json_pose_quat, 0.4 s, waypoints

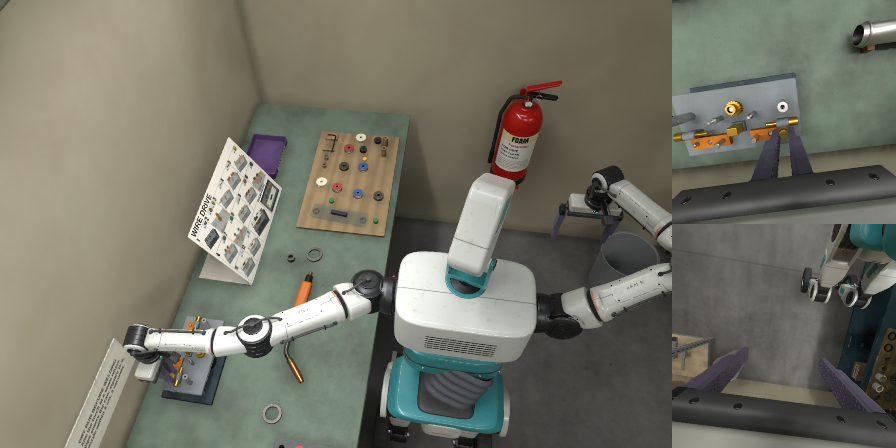R 382 -336 219, 0 0 -100, 0 100 0, 128. L -179 794 98, 0 0 -100, -100 -1 0, 16. Base. Camera -609 112 1600, 55 16 -82, 18 -98 -7
{"right": {"position": [0.382, -0.336, 0.219], "rotation": [0.000, 0.000, 1.000, 0.000], "gripper": 0.128}, "left": {"position": [-0.179, 0.794, 0.098], "rotation": [0.000, -0.712, 0.702, 0.003], "gripper": 0.016}, "base": [0.000, 0.000, 0.000]}

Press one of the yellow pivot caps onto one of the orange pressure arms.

{"left": {"position": [-0.178, 0.793, 0.089], "gripper": 0.000}}
